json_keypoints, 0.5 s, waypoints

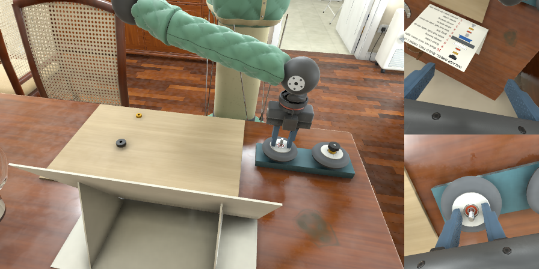R 818 65 70, 0 0 -100, 11 99 0, 32. L 935 76 512, 30 -33 -90, 5 94 -33, 110. Camera 1414 -126 578, -77 -5 -64, -7 100 1
{"right": {"points": [818.8, 65.6, 189.8, 815.5, 39.4, 69.9, 821.0, 91.0, 69.7]}, "left": {"points": [898.9, 115.8, 619.4, 937.9, 137.6, 490.4, 931.2, 15.0, 533.2]}}

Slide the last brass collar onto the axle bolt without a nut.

{"right": {"points": [817.3, 61.3, 214.6, 814.1, 34.4, 94.5, 820.0, 89.1, 94.7]}, "left": {"points": [898.6, 115.7, 619.8, 937.6, 137.7, 490.9, 931.0, 15.1, 533.4]}}
